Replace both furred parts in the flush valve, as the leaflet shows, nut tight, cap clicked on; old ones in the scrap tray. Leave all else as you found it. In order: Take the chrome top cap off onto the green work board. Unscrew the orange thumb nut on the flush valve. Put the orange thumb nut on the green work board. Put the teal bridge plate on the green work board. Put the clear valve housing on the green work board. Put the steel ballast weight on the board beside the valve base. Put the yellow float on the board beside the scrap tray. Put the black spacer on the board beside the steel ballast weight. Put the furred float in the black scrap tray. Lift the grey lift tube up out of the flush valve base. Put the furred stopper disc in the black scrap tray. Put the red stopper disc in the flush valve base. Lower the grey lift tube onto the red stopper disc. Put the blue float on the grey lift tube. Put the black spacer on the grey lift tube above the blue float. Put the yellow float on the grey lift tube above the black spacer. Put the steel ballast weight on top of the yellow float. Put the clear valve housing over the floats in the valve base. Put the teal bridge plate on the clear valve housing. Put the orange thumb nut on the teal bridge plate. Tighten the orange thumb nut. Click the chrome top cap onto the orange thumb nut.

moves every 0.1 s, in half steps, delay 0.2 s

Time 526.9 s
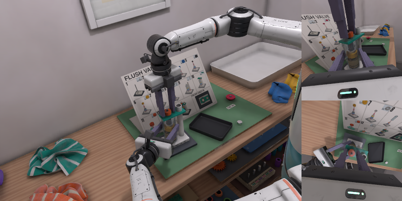C533 R498624414499600500592500539038e569556441 L499641416541520589591500458056e493601290

R499500502500604500500e501486498
R499502502500604500500
R498502499500604500500
R500502500499606498500
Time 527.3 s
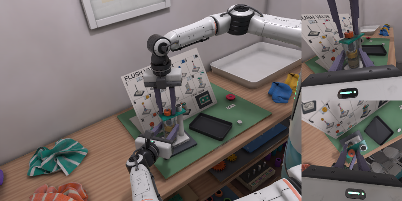C533 R498624414499600500593501462038e569553441 L499641416541520589591500458056e493601290

R500500500499582498500
R499500502500538500500
hold
R498502501500500500500
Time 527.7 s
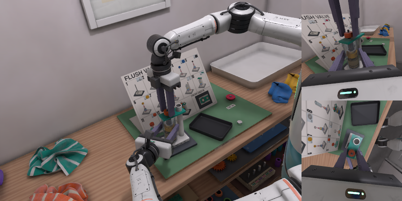C533 R498624414500600500558500418038e569552440 L499641416541520589591500458056e493601290

R498502501500500500462
hold
hold
hold
hold
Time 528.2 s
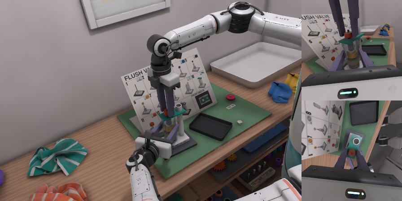C533 R498624414500600500558500418027e569552440 L499641416541520589591500458056e493601290

hold
R499500502500476500500
R499500502500436500500
R499500502500406500500
R499500502500398500500
